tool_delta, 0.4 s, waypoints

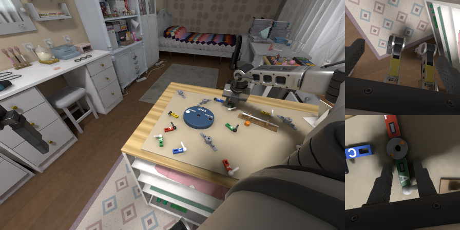R 314 414 553, 11 96 25, 91 0 -41, 33. L -308 214 114, 0 100 0, 82 0 57, 110. Base. Head -34 41. Camera 442, 0 66 75, 100 0 0

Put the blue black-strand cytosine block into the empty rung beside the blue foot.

R512495473495497516500 B500500500 E501500
